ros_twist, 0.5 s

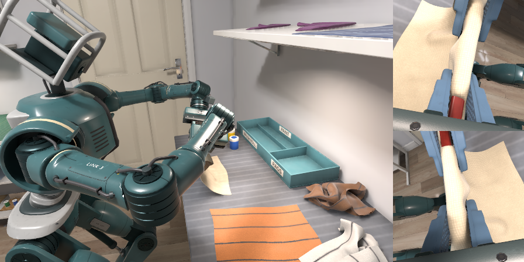R 428 -33 119, -21 65 -73, 96 0 -27, 22. L 428 39 113, -20 -64 -74, -96 -1 27, 19. Base. Camera 345 -774 498, 9 92 -39, 99 -13 -7

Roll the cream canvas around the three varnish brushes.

right_twist: {linear: {x: -0.002, y: 0.000, z: 0.001}, angular: {x: 0.01, y: 0.65, z: 0.00}}
right_gripper: {position: 0.020}
left_twist: {linear: {x: -0.004, y: -0.001, z: 0.001}, angular: {x: -0.01, y: 0.64, z: 0.00}}
left_gripper: {position: 0.017}
cmd_vel: {linear: {x: 0.000, y: 0.000}, angular: {z: 0.000}}
